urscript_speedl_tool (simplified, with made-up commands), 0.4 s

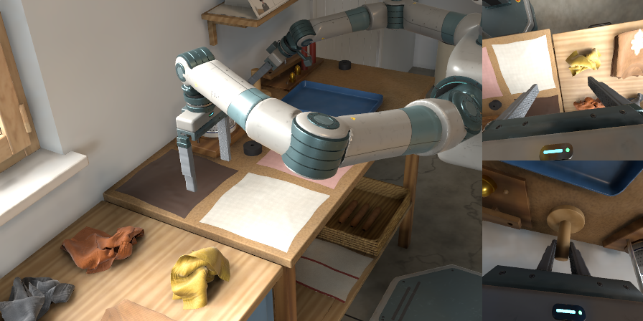R -18 907 1948, -64 71 29, -41 0 -91, 31. L -129 763 1157, 0 100 0, -53 0 -85, 128. Base. Camera 990, -4 54 84, 100 7 0

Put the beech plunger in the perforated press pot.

right: speedl(in_tool([-0.022, 0.002, -0.033, 0.00, 0.00, 0.00]), a=5)
right: rq_move(211)
left: speedl(in_tool([0.000, 0.000, 0.000, 0.00, 0.00, 0.00]), a=5)
left: rq_move(0)
set_base([0.000, 0.000, 0.000])
